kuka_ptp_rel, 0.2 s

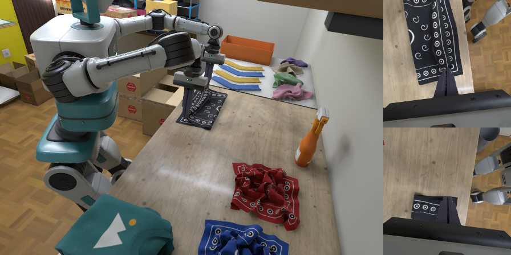R joints 110 5 -113 87 -65 83 11, 415 -25 909, -9 -18 -98, -89 45 0, 2. L joints 96 39 -98 68 107 -87 -88, 552 249 909, -9 -18 -98, -90 45 0, 2. Torso joints 325. Base. Camera 284 -887 1466, 15 80 -58, 99 -12 9

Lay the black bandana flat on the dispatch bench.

R: PTP_REL {A1 -0.79, A2 -0.34, A3 -0.44, A4 0.85, A5 -0.71, A6 -1.10, A7 1.13}
R: GRIP(1.1)
L: PTP_REL {A1 -0.93, A2 1.99, A3 -0.12, A4 2.86, A5 -0.71, A6 1.24, A7 0.65}
L: GRIP(0.0)
